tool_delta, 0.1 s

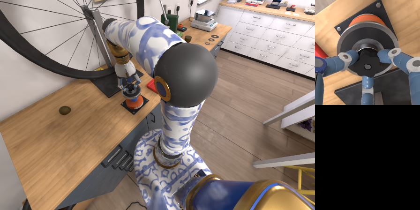R -145 403 397, -1 100 0, -99 -1 14, 32, tips 0 -23 146, 21 12 146, -21 13 146. Base. Camera 554, 0 83 56, 100 0 0

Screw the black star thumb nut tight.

R500501499500501559486t500525486i469482479m529482481 B500500500
